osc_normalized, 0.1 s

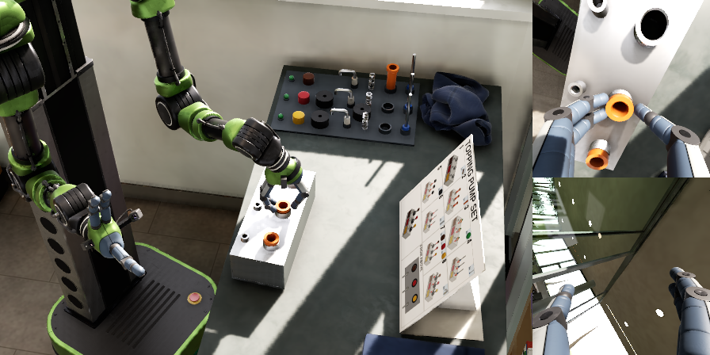R 491 -375 508, 68 -24 69, -65 24 72, 126, tips 0 -75 146, 12 74 147, -12 74 147. L 514 130 132, -1 0 -100, 84 54 -1, 35, tips 0 26 146, 12 -26 146, -12 -26 146. Base. Camera 1223 -959 1551, -40 58 -71, 84 55 -3

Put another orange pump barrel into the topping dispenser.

[0.000, 0.000, 0.000, 0.000, 0.000, 0.000, -1.00, 0.000, 0.000, 0.000, 0.000, 0.000, 0.000, 0.000, 0.000, 0.000, -0.008, 0.125, 0.031, 0.001, 0.002, 0.058, 0.15, 0.000, 0.017, 0.000, 0.000, -0.020, 0.000, 0.000, -0.034, 0.000, 0.000, 0.000, 0.000]
